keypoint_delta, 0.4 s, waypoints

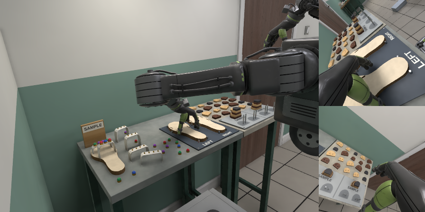R 569 74 1017, 0 100 0, -44 0 90, 96, tips 15 -12 123, 21 106 124, 4 106 125, -13 107 122, -28 104 102. L 108 399 858, -1 100 0, -82 -1 -57, 94, tips 15 8 124, 24 -101 125, 6 -101 125, -10 -40 63, -21 -39 58. Camera 424, -2 30 95, 100 7 0

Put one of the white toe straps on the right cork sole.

R500500500 L468470449488501525507496511t500502500i500498500m500498500r500500503l500500502
